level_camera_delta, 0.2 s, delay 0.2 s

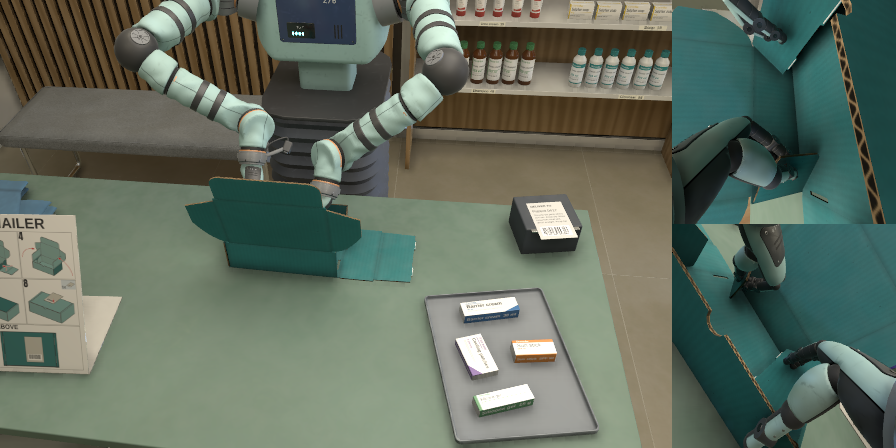R -216 912 1059, -12 99 -5, 1 -5 -100, 81, tips 13 -11 103, 18 88 104, 5 91 104. L -70 927 956, 30 86 -41, 80 1 60, 0, tips 10 -33 104, 17 -42 105, 3 -42 105. Base. Camera 967, -3 67 75, 100 4 0

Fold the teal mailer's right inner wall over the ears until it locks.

R485505506519487516500t500504501i500501500m498494502 L502510499502500500500t508464478i498523486m502513493 B500500500
